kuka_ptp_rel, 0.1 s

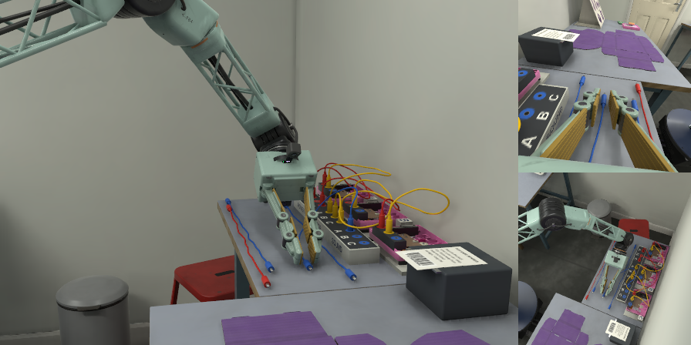R joints -35 64 72 -45 89 -34, 814 259 30, -1 -87 -50, -100 1 0, 21. Torso joints 36. Base. Camera 550 -659 385, 19 96 -21, 98 -19 0

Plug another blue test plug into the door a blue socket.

PTP_REL {A1 0.03, A2 0.08, A3 -0.06, A4 -0.02, A5 -0.03, A6 0.00}
